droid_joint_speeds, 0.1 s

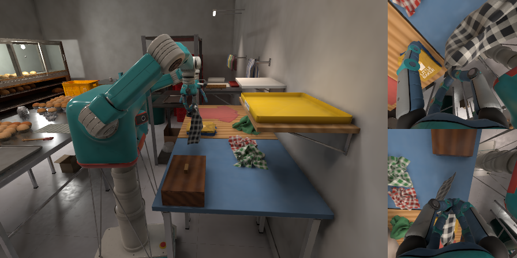R joints 133 28 -96 90 -47 76 128, 367 29 288, 0 -1 -100, -64 77 -1, 0, tips 0 -6 122, 4 0 124, 0 5 121, -8 0 122. L joints 87 59 -50 110 -73 110 -18, 399 208 283, -1 0 -100, -4 -100 0, 0, tips 0 7 120, 76 0 122, 0 -5 118, -75 0 122. Torso joints 404. Base. Camera 327 -928 567, 6 92 -38, 100 -7 -2

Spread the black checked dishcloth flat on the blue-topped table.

[-0.01, -0.04, -0.09, -0.10, -0.14, -0.02, -0.03, 1.00, 0.000, 0.000, 0.000, 0.000, 0.000, 0.000, 0.000, 0.000, 0.000, 0.000, 0.000, 0.000, 0.19, 0.12, -0.34, -0.06, -0.13, -0.31, -0.28, 1.00, 0.000, 0.000, 0.000, 0.000, 0.000, 0.000, 0.000, 0.000, 0.000, 0.000, 0.000, 0.000, 0.005, 0.000, 0.000, 0.00]
